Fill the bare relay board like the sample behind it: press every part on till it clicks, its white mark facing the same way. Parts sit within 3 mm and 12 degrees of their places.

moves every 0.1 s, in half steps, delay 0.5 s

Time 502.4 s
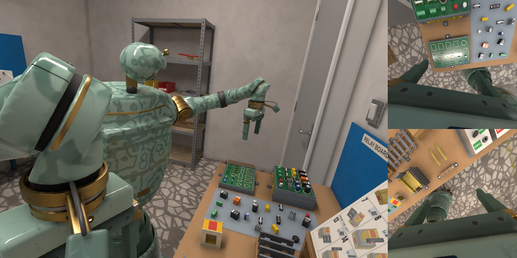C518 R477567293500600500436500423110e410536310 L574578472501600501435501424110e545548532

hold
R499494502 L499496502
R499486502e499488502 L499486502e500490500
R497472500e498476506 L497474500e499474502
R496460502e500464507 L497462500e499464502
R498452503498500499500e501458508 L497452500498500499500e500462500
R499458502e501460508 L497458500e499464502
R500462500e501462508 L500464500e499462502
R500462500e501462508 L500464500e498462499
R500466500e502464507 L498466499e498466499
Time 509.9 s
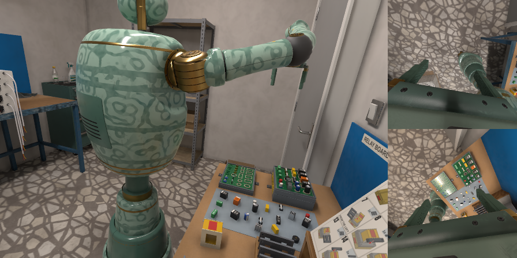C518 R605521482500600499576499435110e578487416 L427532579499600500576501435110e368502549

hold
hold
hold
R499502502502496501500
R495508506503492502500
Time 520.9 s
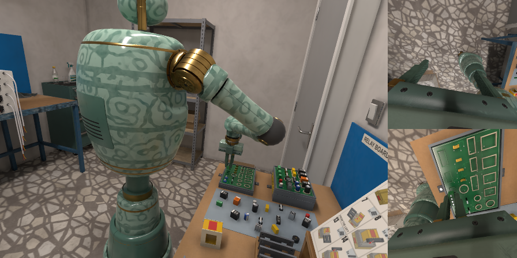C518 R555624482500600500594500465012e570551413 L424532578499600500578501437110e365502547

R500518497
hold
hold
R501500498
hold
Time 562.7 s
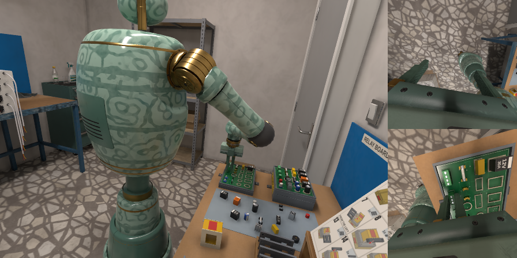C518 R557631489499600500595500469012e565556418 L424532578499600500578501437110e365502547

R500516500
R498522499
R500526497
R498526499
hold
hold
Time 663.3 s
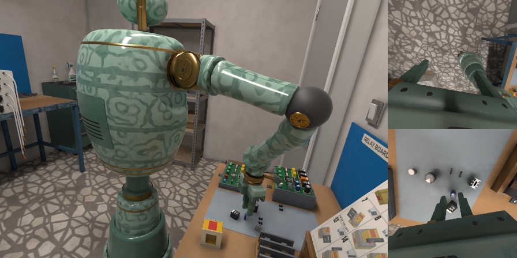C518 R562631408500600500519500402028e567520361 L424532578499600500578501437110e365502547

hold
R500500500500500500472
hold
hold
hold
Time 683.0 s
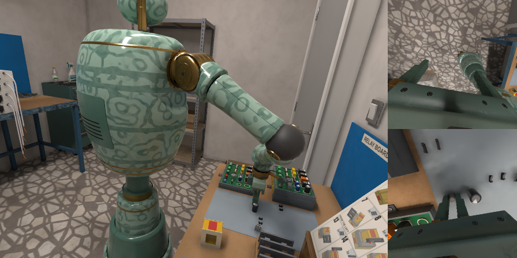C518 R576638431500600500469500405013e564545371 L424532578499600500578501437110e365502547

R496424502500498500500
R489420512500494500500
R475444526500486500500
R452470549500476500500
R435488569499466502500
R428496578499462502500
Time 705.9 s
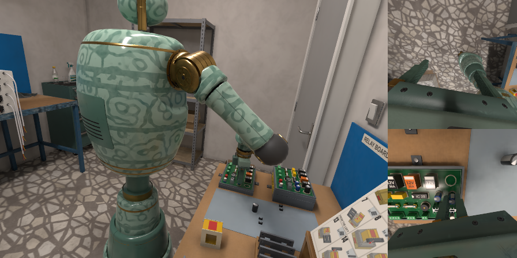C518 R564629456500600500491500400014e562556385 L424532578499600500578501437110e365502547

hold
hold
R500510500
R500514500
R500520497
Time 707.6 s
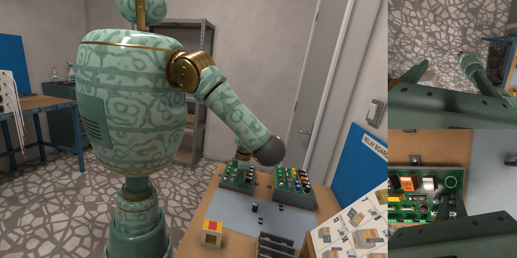C518 R564632456501600500491500400014e562558386 L423532578499600500578501437110e365502547

hold
R500502500
R500506500500500500510
R500504500500500500506
hold
hold
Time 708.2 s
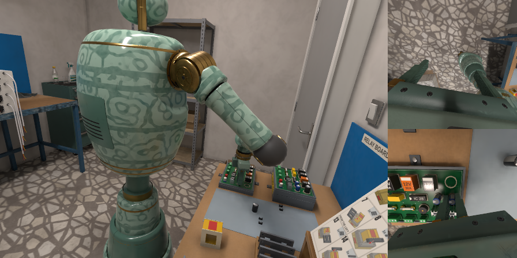C518 R564631456500600500492500400014e562557386 L424532578499600500578501437110e365502547

hold
hold
R498474499
R500452497500498500500
R505452484500488500500
R508470466500474500514
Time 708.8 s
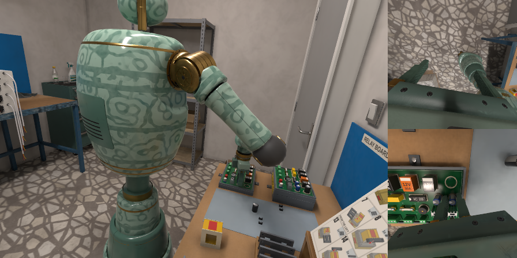C518 R564632456500600500492500400020e562558386 L424532578499600500578501437110e365502547

R513486440499452502500
R520496417499434502500
R523500404500426500500
R524500403500424500500
R524502405500426500500
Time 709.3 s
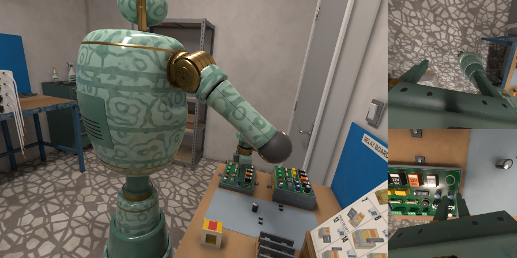C518 R564624454501600500497500400021e564554384 L424532578499600500578501437110e365502547

R523506414499430502500
R518512433498446499500
R510516457498466499500
R503520480500484500500
R502522494
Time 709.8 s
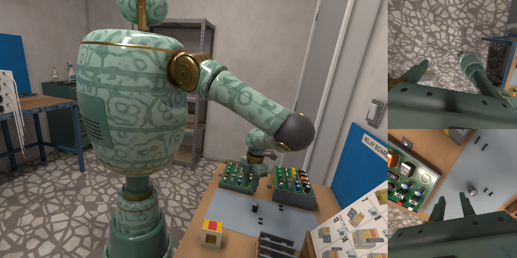C518 R570623432500600501554500416034e566537368 L424532578499600500578501437110e365502547

R500516500
hold
hold
R500500500
hold
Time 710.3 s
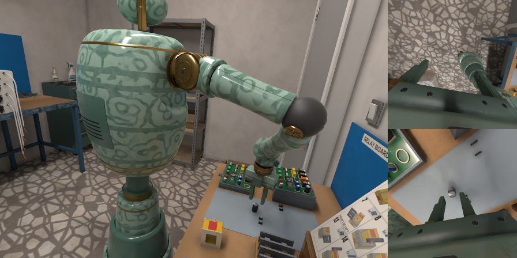C518 R573628419500600501580500439034e567526363 L424532578499600500578501437110e365502547

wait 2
R499512502
R499524502
R500534500
R500532500
R500522500
R500508500500498500500
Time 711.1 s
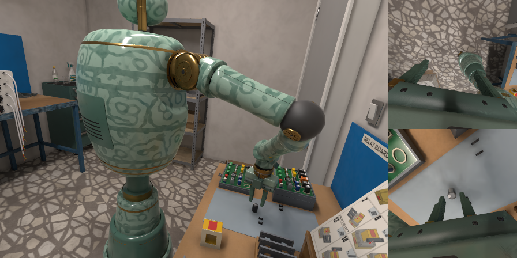C518 R573629420500600501579500439034e567528363 L424532578499600500578501437110e365502547

hold
hold
R500500500498500499466
hold
hold
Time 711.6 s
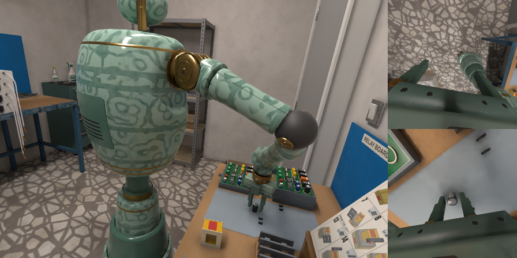C518 R573636420500600501579500439034e565534364 L424532578499600500578501437110e365502547

hold
hold
hold
R498462499
R499430502502502501500
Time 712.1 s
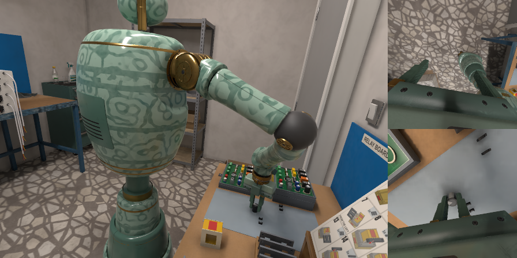C518 R573636420500600500580499440021e565535365 L424532578499600500578501437110e365502547

R500432510502512501500
R497456523499526502500
R499478544499546502500
R499492560500562500500
R499500570501572498500
R501500571501574498500
R499500570500574500500
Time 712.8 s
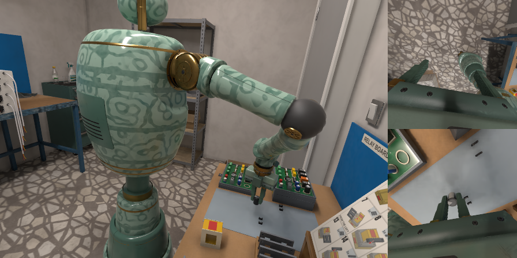C518 R573626421500600501578500437020e567526363 L424532578499600500578501437110e365502547

R499500570500574500500
R498502569501574498500
R499506564503568500500
R499508547501552498500
R500512530500532500500
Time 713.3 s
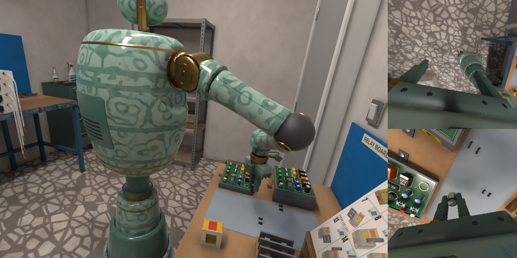C518 R573624436500600500534500406020e567538370 L424532578499600500578501437110e365502547

R500518513500516500500
R500522503
R500516497
hold
hold
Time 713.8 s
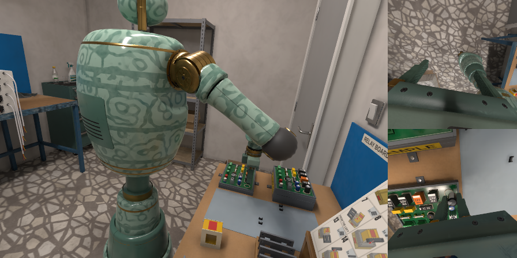C518 R573625452500600500475500403020e565551382 L424532578499600500578501437110e365502547

hold
hold
hold
hold
R500502500
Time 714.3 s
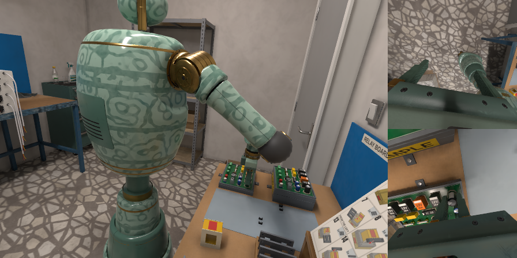C518 R573629454500600500468500405020e564554384 L424532578499600500578501437110e365502547

R499504502
R499506502
R500506500
R500508500
R500510500
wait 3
R500508500
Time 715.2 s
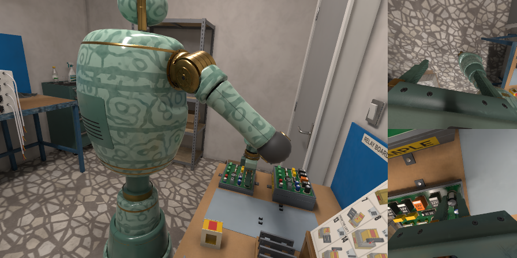C518 R573630454500600500468500405020e564554385 L424532578499600500578501437110e365502547

R500514500
R498520499
R500524497502502501500
hold
R498522499500500500500
hold
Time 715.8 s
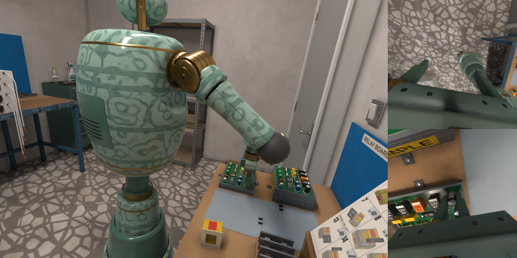C518 R573631454500600500468500405020e563555385 L424532578499600500578501437110e365502547

hold
hold
R498508499
R498494499
R498492499
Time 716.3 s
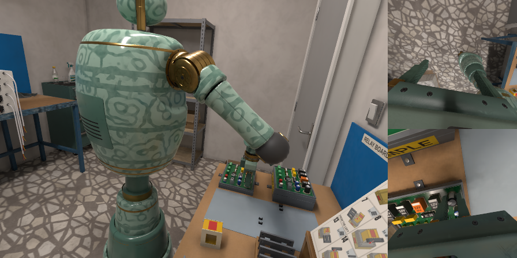C518 R573631454501600500468500405020e563555385 L423532578499600500578501437110e365502547

hold
hold
hold
hold
R500500500
R500504500502500501510
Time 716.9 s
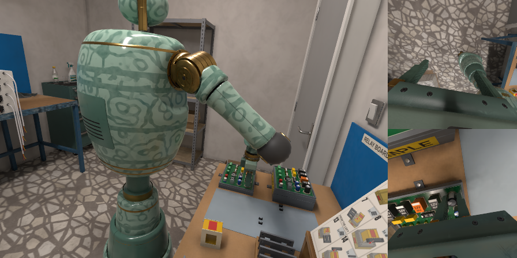C518 R573631454500600500468500405020e564555385 L424532578499600500578501437110e365502547

R498504499502500501506
R498502499
hold
hold
hold
R500454500
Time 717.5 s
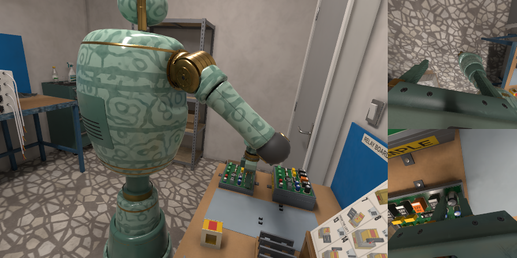C518 R573631454500600500468500405030e563555385 L424532578499600500578501437110e365502547

R497410500
R491396506500494500500
R480406513500484500540
R464418521500472500540
R450430530499462502540
R443446535499456502540
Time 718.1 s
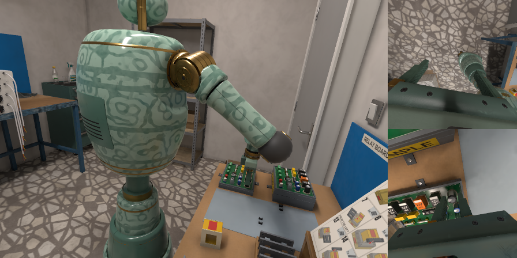C518 R573625454500600500468500405026e564554384 L424532578499600500578501437110e365502547

R442456536500454500540
R445472533500454500515
R449484531499458502500e496522545
R462498524499468502500
R475506516500480500500
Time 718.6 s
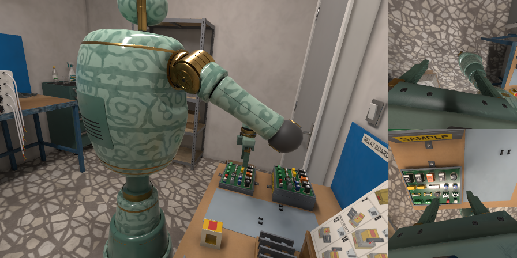C518 R565604459500600501490501401081e570545385 L424532578499600500578501437110e365502547

R487502507
R496494502500498500500
hold
hold
hold
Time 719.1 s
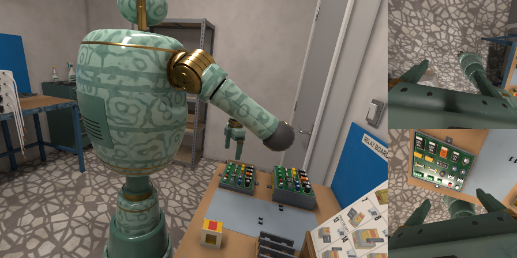C518 R552599467500600500525500403110e570549396 L424532578499600500578501437110e365502547

hold
hold
hold
hold
hold
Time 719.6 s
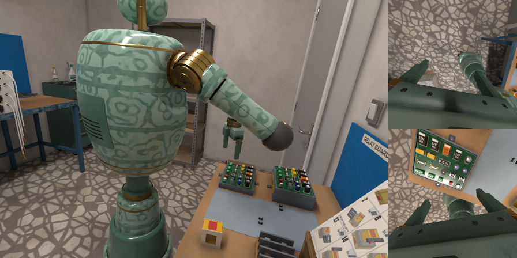C518 R551599467500600500527500404110e570550397 L424532578499600500578501437110e365502547

hold
hold
hold
hold
hold
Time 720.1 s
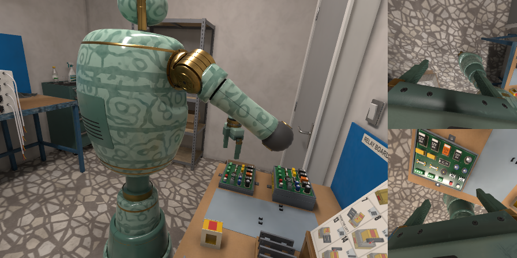C518 R551599467500600500527500404110e570550397 L424532578499600500578501437110e365502547

done
